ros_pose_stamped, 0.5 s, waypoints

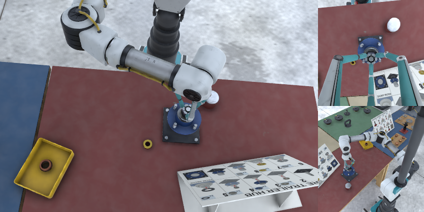R 493 142 158, 0 0 -100, 43 90 0, 30, tips 0 -21 198, 19 11 198, -18 11 199. Base. Camera 942 42 1116, -42 0 -91, -19 98 9
pose: {position: {x: 0.4926, y: 0.1415, z: 0.1578}, orientation: {x: -0.223, y: -0.975, z: 0.000, w: 0.001}}
gripper: {position: 0.0299}
thumb: {thumb_x: 0.0000, thumb_y: -0.0213, thumb_z: 0.1981}
index: {index_x: 0.0191, index_y: 0.0110, index_z: 0.1985}
middle: {middle_x: -0.0176, middle_y: 0.0108, middle_z: 0.1986}
base: {forward: 0.0000, left: 0.0000, turn_left: 0.000}

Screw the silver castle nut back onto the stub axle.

pose: {position: {x: 0.4916, y: 0.1416, z: 0.1557}, orientation: {x: -0.453, y: -0.892, z: -0.002, w: 0.001}}
gripper: {position: 0.0258}
thumb: {thumb_x: 0.0000, thumb_y: 0.0088, thumb_z: 0.1870}
index: {index_x: -0.0210, index_y: -0.0129, index_z: 0.1774}
middle: {middle_x: 0.0214, middle_y: -0.0122, middle_z: 0.1785}
base: {forward: 0.0000, left: -0.0002, turn_left: 0.000}
